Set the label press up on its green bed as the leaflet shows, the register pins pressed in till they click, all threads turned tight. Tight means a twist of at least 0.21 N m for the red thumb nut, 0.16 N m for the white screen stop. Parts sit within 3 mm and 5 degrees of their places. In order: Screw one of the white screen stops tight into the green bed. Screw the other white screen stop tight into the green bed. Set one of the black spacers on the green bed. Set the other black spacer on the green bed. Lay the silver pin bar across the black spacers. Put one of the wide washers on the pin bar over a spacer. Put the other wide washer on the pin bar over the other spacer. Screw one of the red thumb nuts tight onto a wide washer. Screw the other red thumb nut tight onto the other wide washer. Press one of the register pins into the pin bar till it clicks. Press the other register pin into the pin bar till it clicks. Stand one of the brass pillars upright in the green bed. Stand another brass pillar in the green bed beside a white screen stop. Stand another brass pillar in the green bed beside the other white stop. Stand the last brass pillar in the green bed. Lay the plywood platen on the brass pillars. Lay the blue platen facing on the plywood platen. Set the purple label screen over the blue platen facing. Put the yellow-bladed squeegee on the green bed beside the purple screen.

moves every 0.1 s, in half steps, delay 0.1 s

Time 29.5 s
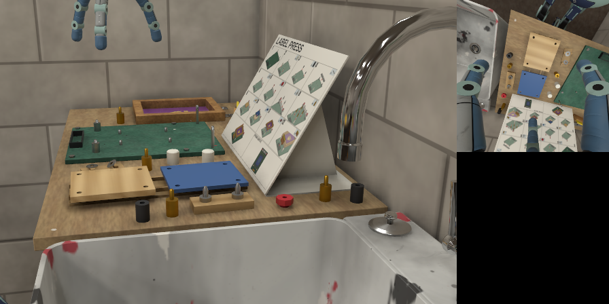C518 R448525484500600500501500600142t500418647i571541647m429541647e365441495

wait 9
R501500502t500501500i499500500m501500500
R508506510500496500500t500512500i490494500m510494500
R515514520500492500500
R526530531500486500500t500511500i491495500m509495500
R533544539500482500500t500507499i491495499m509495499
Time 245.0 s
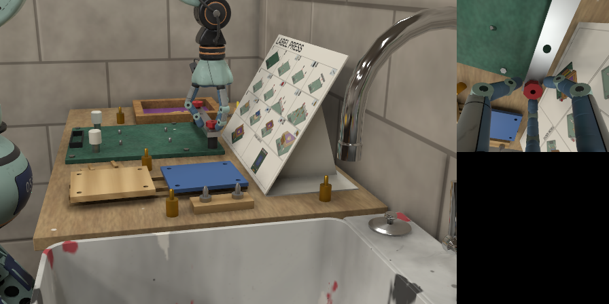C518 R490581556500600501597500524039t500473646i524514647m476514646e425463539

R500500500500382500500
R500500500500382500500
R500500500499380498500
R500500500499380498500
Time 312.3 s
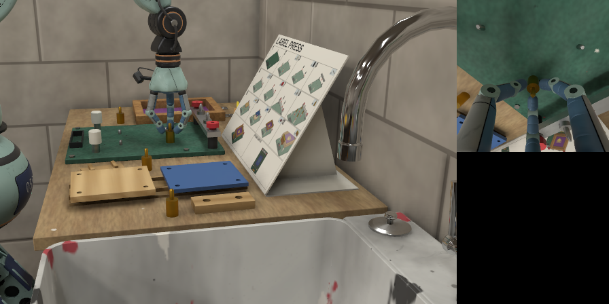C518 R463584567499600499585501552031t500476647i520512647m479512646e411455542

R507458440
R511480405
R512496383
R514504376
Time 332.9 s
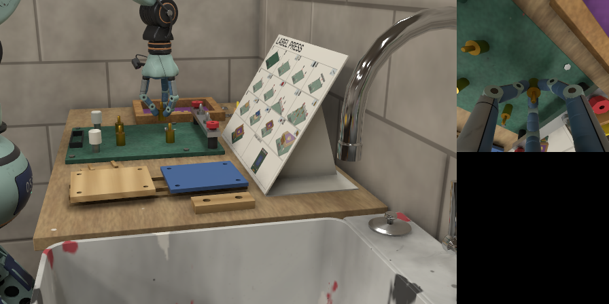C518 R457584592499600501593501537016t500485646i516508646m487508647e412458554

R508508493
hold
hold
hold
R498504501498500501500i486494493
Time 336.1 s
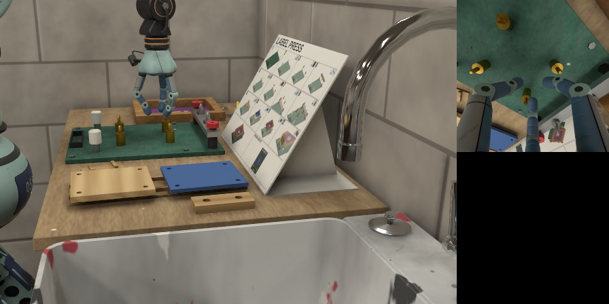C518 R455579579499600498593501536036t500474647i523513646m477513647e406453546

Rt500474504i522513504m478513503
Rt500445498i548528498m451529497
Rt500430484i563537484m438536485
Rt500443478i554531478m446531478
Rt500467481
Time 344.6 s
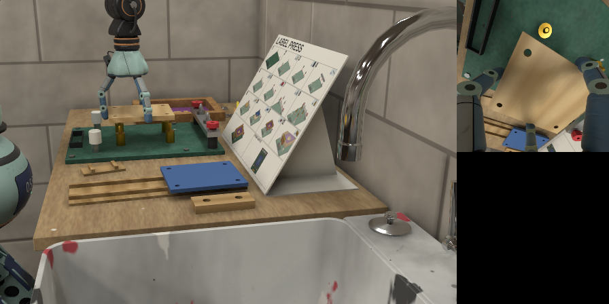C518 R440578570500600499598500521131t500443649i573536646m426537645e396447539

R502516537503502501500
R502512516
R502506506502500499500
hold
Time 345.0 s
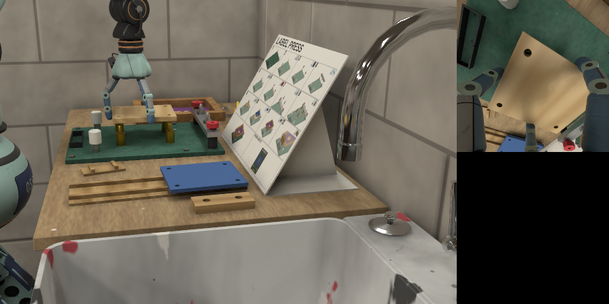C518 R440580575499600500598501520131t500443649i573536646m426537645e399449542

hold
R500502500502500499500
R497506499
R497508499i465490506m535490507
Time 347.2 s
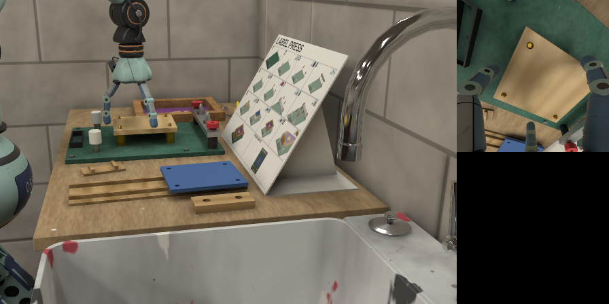C518 R441581572500600501598500521142t500427648i580542642m418543641e400449542

R550492395t500487494i499502500m502501500
R554502388498498501500m502500501
R554506383t500496498
R556506381497498499500m501500500
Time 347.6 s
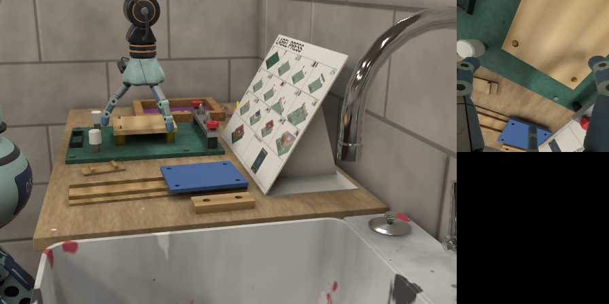C518 R452580549499600501598501522142t500408641i582546640m418546640e401448535

R556506381497498499500i499500500
R556506381497498499500
R556506381497498499500
R554508383497498499500
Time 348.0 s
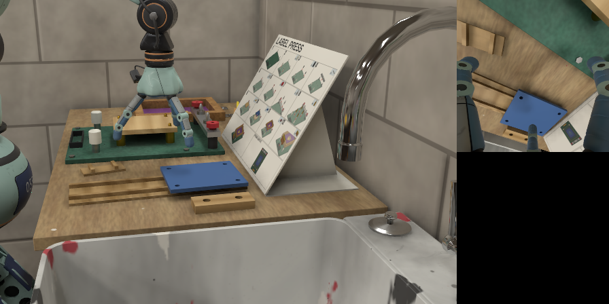C518 R466581521500600502597500524142t500407640i580546640m419546640e410452525

R551520393497498499500
R543534406
R529542439
R515544469
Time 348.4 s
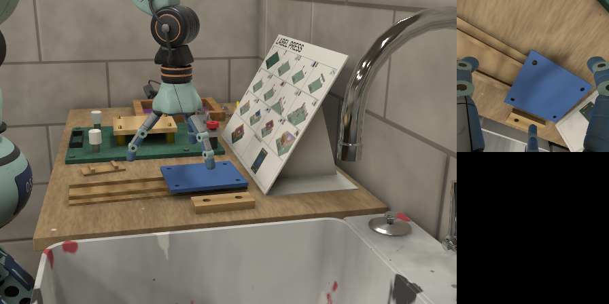C518 R475587501500600501597500525142t500407640i580546640m419546640e420459517

R505530490
hold
hold
hold
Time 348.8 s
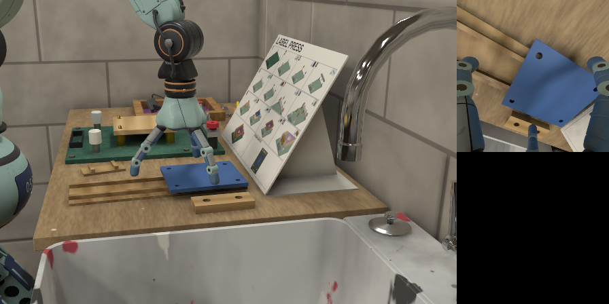C518 R476591500500600501597500525142t500407640i580546640m419546640e423461516

R500514500500498500500
R501528502
R501522502
hold
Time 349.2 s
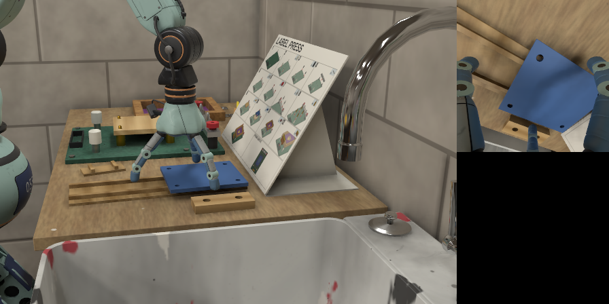C518 R476595500500600501597500526142t500407640i580546640m419546640e425463516

hold
hold
hold
Rt500512507i491495507m509495507
hold
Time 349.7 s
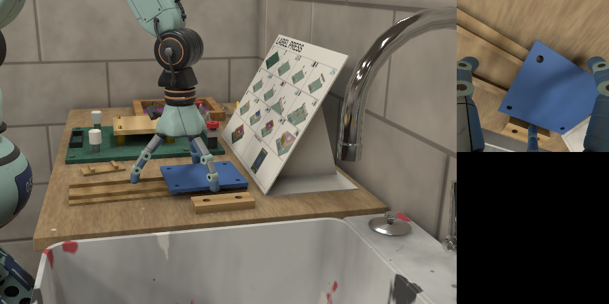C518 R476595500500600501597500526142t500407640i580546640m419546640e425463516

Rt500511505i490495506m510495506
Rt500507501i491495502m505498501
Rt500505500i499500500m501500500
hold
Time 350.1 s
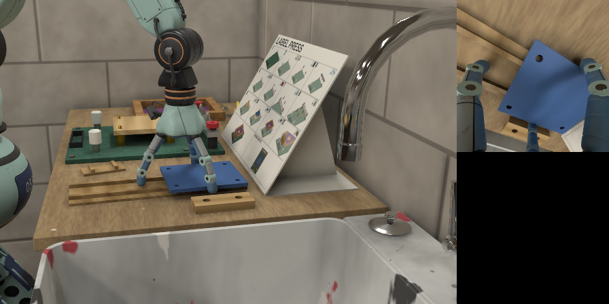C518 R476595500500600501597500526142t500421647i574541645m424542644e425463516

Rt500503500i502503499m500502499
Rt500507500i502502499m500501500
Rt500509500
Rt500508500m500501500
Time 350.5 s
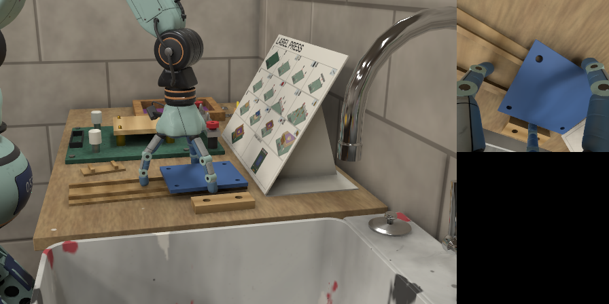C518 R476595500500600501597500526142t500428647i576543644m423544643e425463516

Rt500505500
Rt500504500
hold
Rt500503500
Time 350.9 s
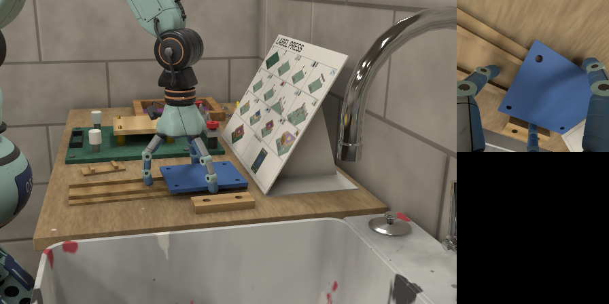C518 R476595500500600501597500526142t500436647i577544643m423544643e425463516

hold
Rt500502500
hold
Rt500492500i495498502m504498502
Rt500496501i490495504m509495504
Rt500502502i485491506m515491506
Rt500508501i483491506m516491506
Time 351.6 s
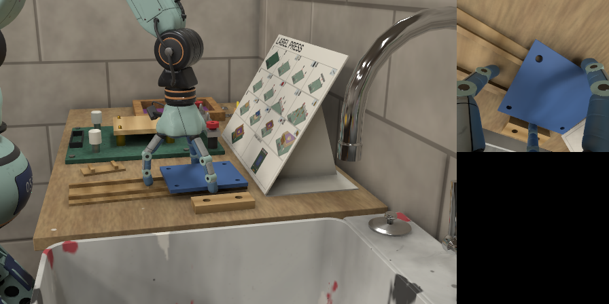C518 R476595500500600501597500526142t500433647i574542644m425543644e425463516

Rt500507501
Rm516494505
hold
hold
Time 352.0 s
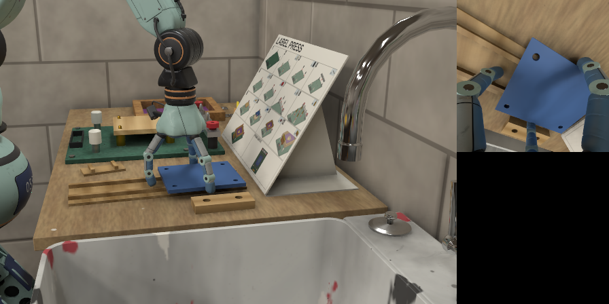C518 R476595500500600501597500526134t500441649i574538645m426538645e425463516

hold
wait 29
R500484500
R497468503
R491456518i484496505
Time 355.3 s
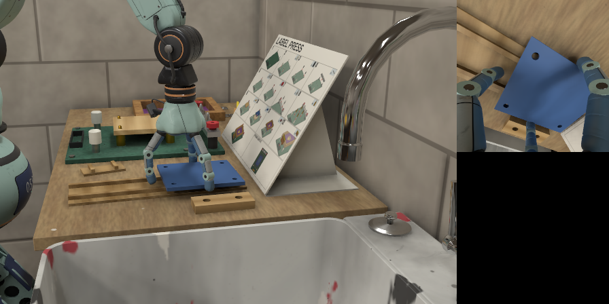C518 R476591501500600501597500525134t500441649i573537645m426537645e423461516

R484454533
R474460552500502500500
R466472567
R463482575
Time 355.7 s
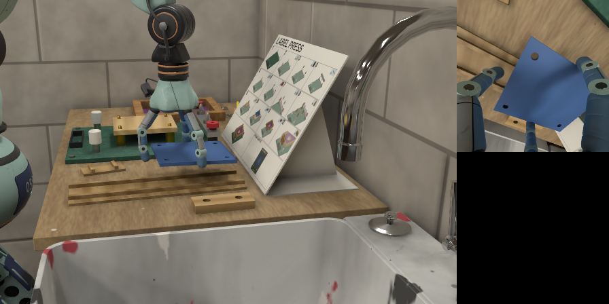C518 R470583511500600500597500525133t500441649i573536646m426537645e414455522

R460486580500502500500
R457488583
R457488583501502502500
R459488582
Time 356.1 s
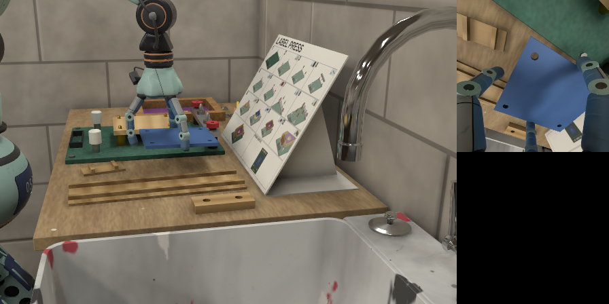C518 R461580529500600499597500523133t500441649i573536646m426537645e406450529

R458488585
R457488583502502499500
R458488580
R459488582
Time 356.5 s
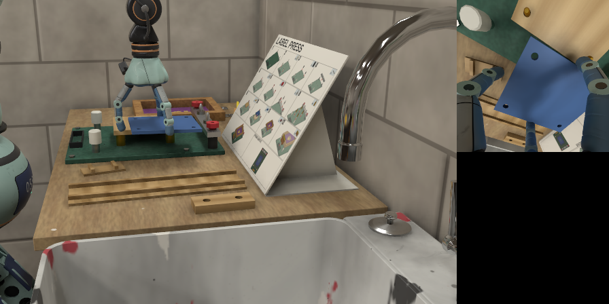C518 R451578547501600499598500522133t500441649i573536646m426537645e399447533

R457490583503502501500
R459490582
R462492579
R464500572
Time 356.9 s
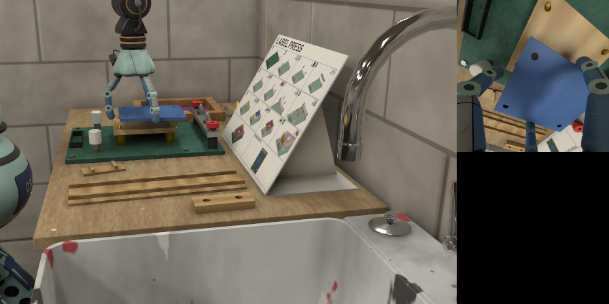C518 R442576565500600499598500521133t500441649i573536646m426537645e394446537

R471508561503502501500
R480520541
R490526520
R498516507
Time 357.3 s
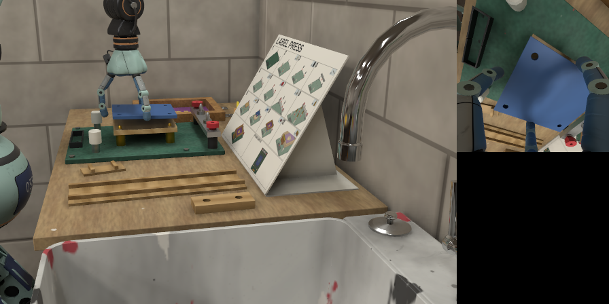C518 R437579574500600500598500520133t500441649i573536646m426537645e396447540

hold
R500500500
hold
hold
R500504500501500497500
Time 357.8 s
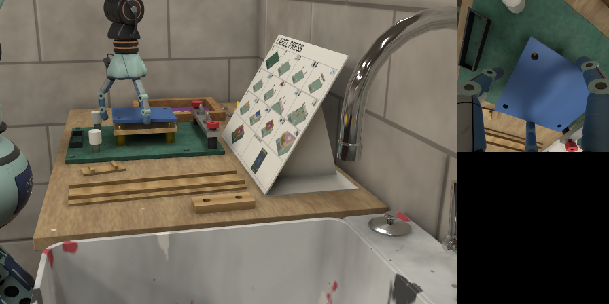C518 R437580574500600500598500520133t500441649i573536646m426537645e397448542

R498510501502500495500
R498510501
R500506500
R500506500
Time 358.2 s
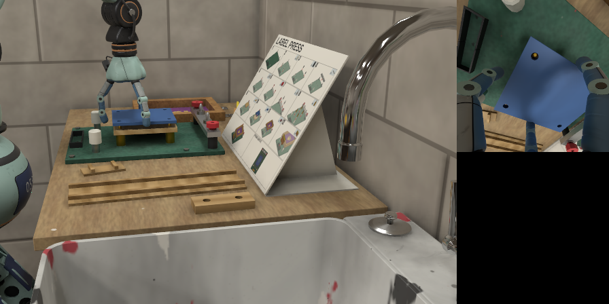C518 R437582574502600501598498520133t500441649i573536646m426537645e398448542

R500508500
R500510500
R500508500
R500504500
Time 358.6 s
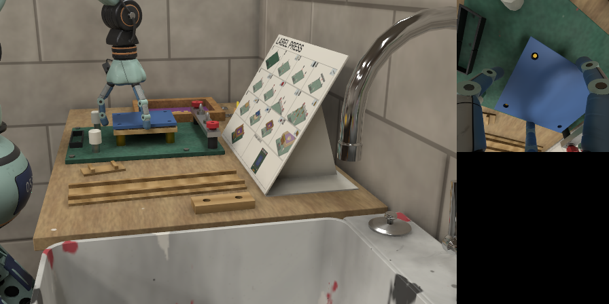C518 R437584574502600501598498520133t500441649i573536646m426537645e399449543

hold
hold
R500500500502500499500
hold
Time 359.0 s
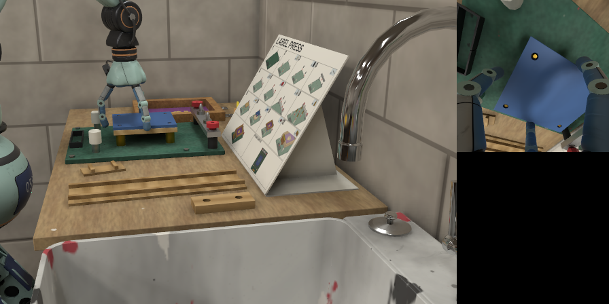C518 R437585574502600502598498520133t500441649i573536646m426537645e400449543

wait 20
Ri486495505m515495505
R500498500t500493500i490498503m510498504
R500496500t500478496i500504498m501503499
R500494500t500467491i508509493m493508494
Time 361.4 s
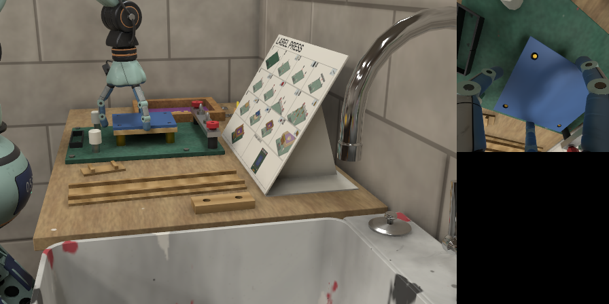C518 R437584574502600502598498520139t500433648i574536646m425537645e399449543

R499478504500498500500t500474491i510510492m491509493
R496466514500494500500i509510493m492510494
R486472545500480500500t500493497i504505497m496505497
R483484578497464499500m500502499
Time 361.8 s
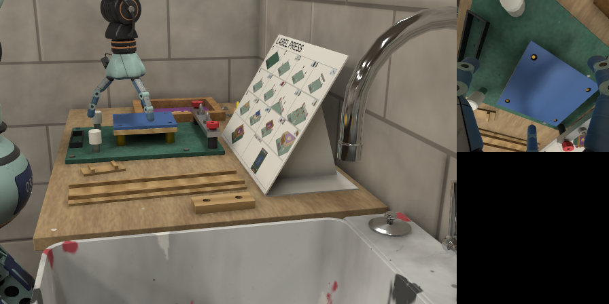C518 R436579577502600502597497524142t500408640i583547638m417547639e396447541

R491500601497450499500t500498499
R503510611498444501500
R518514610499442503500
R530514610501440502500
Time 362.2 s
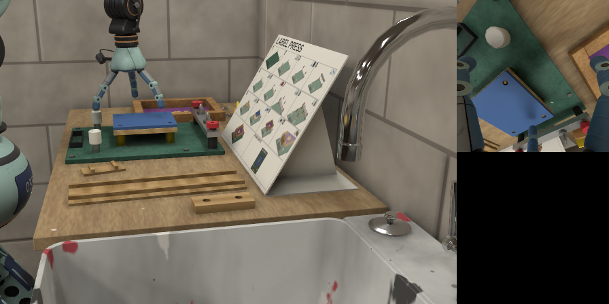C518 R435579599502600500581498558142t500405639i583548638m418547638e399451551

R540514609500440500500
R543514606500440500500
R546516607503440501500
R546516607503442501500
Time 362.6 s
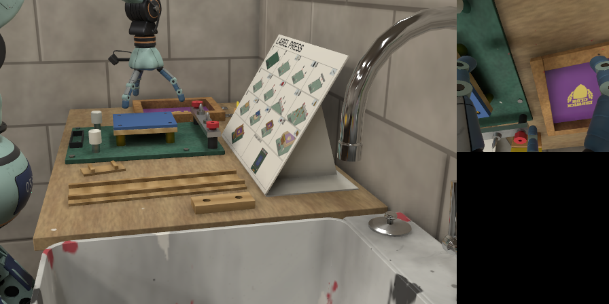C518 R445583626500600500542500591142t500405639i583548638m418547638e408464570

R546514607500440500500
R545514603500442500500
R543516597502444499500
R537516587502452499500
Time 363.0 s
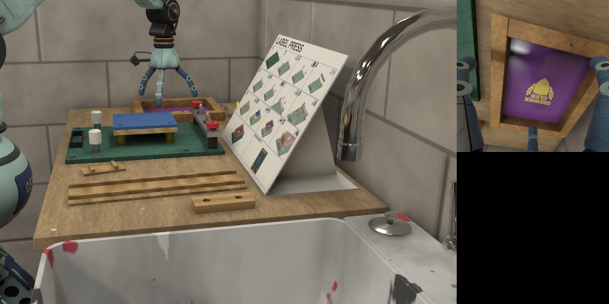C518 R453585646499600499503501600142t500405639i583548638m418547638e413476581

R526516563502466499500
R518518538502478499500
R510512518
R504504505
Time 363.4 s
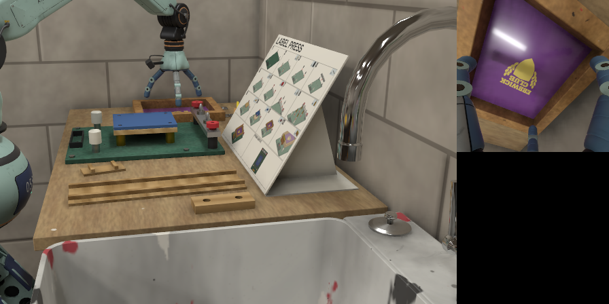C518 R458589658499600500479500598142t500405639i583548638m418547638e416492591

R500498500501500497500
hold
R500500500
R502504499
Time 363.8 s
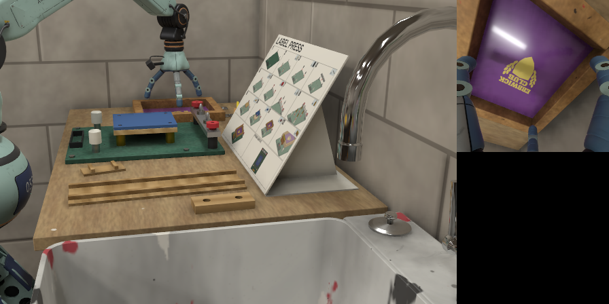C518 R458589658500600500479500598142t500405639i583548638m418547638e416491591

R502518499
R501532497
R499540498
R500536500
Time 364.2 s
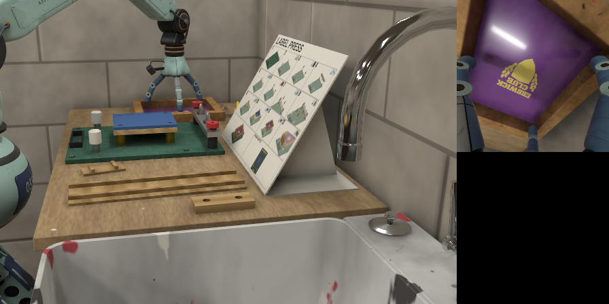C518 R458595658500600500479500598142t500405639i583548638m418547638e417494592

R500522500
hold
hold
hold
Rt500487489i512507491m488507491
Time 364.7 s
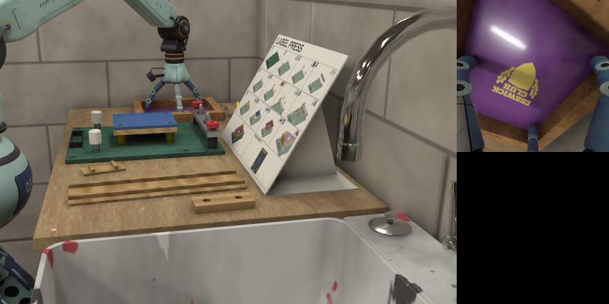C518 R458598658500600500479500598142t500405639i583548638m418547638e417495592

Rm487507491
hold
Rt500494495m495503496
Rt500493495m497504497
Rt500492494i504504496m497505496
Rt500491493
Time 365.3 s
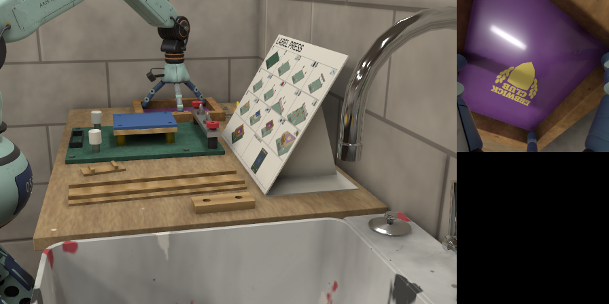C518 R458598658500600500479500598142t500397631i593552631m407551632e417495592

Rt500490492i504505495m496506495
Rt500489491m496506494
Rt500488490i504506494m495507493
Rt500487490
R500488500t500486489i505507493m495508492
R500472500t500485488i505508493m495509492
R499454498t500485487m494509491
R498442494t500484486i505509492m494510491
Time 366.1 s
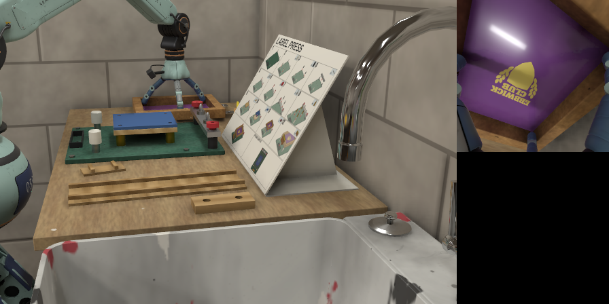C518 R458594658500600500479500598142t500397631i593551631m407551632e417494592

R497436486t500483485i505510491
R496436476t500482485i506510491m493511490
R492440460498500501500t500482483i506511490m493512489
R488448443t500481482
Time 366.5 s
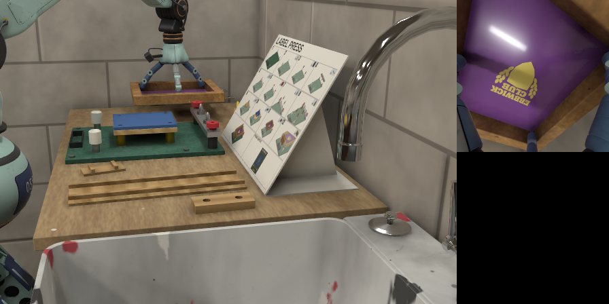C518 R457580653500600501480499598142t500397632i593551631m407551632e414482585

R486462424i506512490m492513488
R484480412t500480482i507512489m492513487
R481490405t500480481
R481492403t500479481i507513488m492514486
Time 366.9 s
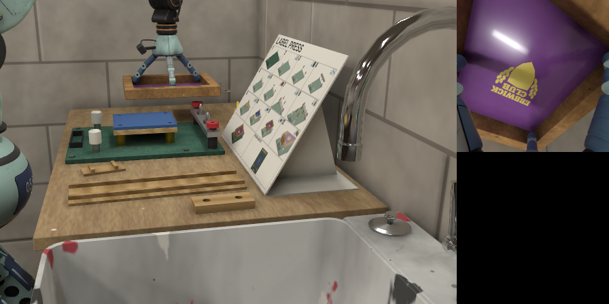C518 R454575634500600501479499598142t500398631i594552632m406552632e411468573

R481492403t500478479i507513487m492514485
R481492405t500477479m492514484
R481492405t500476478i507514486m492514484
R483492404t500476477i507514485m492514483
